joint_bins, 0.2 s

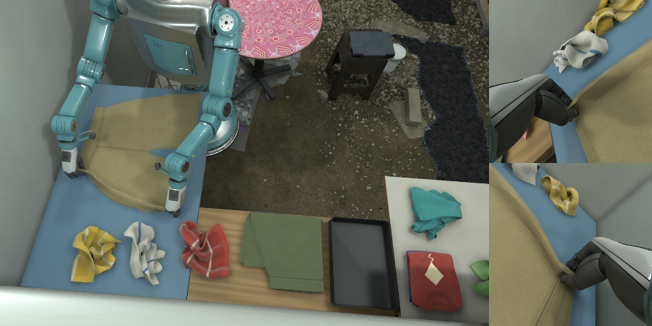R joints 53 11 -22 63 19 -63 8, 680 -205 19, 1 0 -100, 99 12 1, 2, tips 15 34 125, 21 51 126, 1 52 126. L joints 55 6 -18 57 3 -64 23, 697 220 19, 1 0 -100, -99 -16 -1, 0, tips 17 -42 122, 16 -58 125, 4 -55 125. Torso joints 251. Base. Camera 936 557 1213, -39 -11 -92, -31 95 2

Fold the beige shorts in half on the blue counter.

129 130 129 126 131 129 125 0 128 128 128 128 128 128 128 128 128 130 125 127 125 126 128 130 0 128 128 128 128 128 128 128 128 128 128 127 132 128
